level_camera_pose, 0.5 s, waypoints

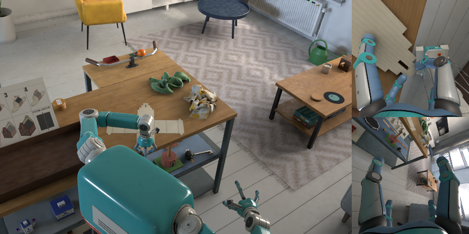R 350 1188 915, -8 43 90, 94 -27 21, 126, tips 0 -73 123, 72 0 123, 0 72 123, -72 0 123. L -79 1343 1309, 0 100 3, 100 -1 5, 26, tips 0 20 111, 86 0 116, 0 -19 111, -84 0 118. Base. Camera 1348, 4 64 77, 100 -6 0
R587797479492543590594473521126t500500500i500500500m500500500r500500500 L480836577500600503600499505026t500500500i500500500m500500500r500500500 B500500500

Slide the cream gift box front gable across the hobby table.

L480835577500600502600499505034t500504500i501500499m500496500r499500500
